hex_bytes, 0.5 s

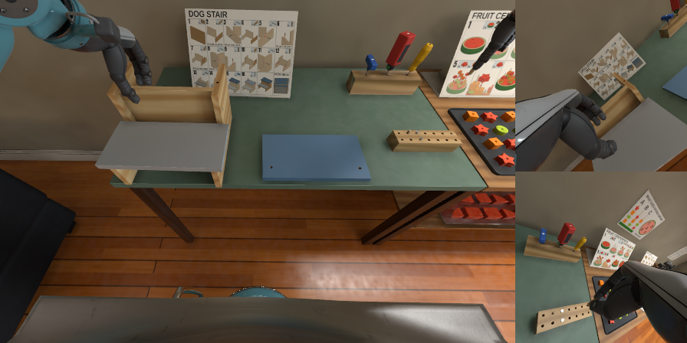R 518 259 481, 0 100 0, 71 0 70, 0, tips 16 37 124, 17 55 125, 7 45 63. L -233 249 367, 0 100 1, -2 1 -100, 40, tips 14 -19 124, 21 -74 126, 4 -74 125. Base. Camera 1370, 0 83 56, 100 0 0

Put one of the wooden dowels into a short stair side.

800800800800800800FFF80080080080080080080080080080080080080080080094F8008008008008008008008008009B29669A2
